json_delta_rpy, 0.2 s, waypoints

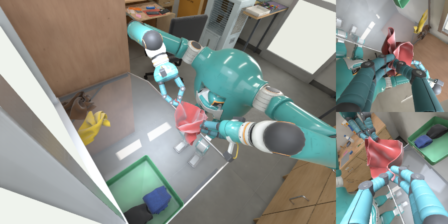R 462 -5 1124, 9 75 -65, 78 -46 -43, 0, tips 0 -5 145, 12 5 147, -12 3 146. L 478 142 1134, -8 -69 -72, 60 -61 52, 0, tips 0 7 146, 12 -3 147, -12 -3 148. Base. Camera 814 227 1574, -50 -38 -78, -71 69 12

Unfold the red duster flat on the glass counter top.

{"right": {"position": {"x": 2.1, "y": -4.4, "z": 17.6}, "rotation": {"roll": -4.2, "pitch": -5.4, "yaw": 5.2}, "thumb": {"thumb_x": 0.0, "thumb_y": 23.1, "thumb_z": -13.9}, "index": {"index_x": 0.0, "index_y": -20.1, "index_z": -10.6}, "middle": {"middle_x": 0.0, "middle_y": -17.6, "middle_z": -9.5}}, "left": {"position": {"x": 2.0, "y": 4.8, "z": -7.7}, "rotation": {"roll": -1.4, "pitch": 4.0, "yaw": 4.5}, "thumb": {"thumb_x": 0.0, "thumb_y": -24.5, "thumb_z": -14.2}, "index": {"index_x": 0.0, "index_y": 18.9, "index_z": -10.4}, "middle": {"middle_x": 0.0, "middle_y": 21.7, "middle_z": -11.6}}}
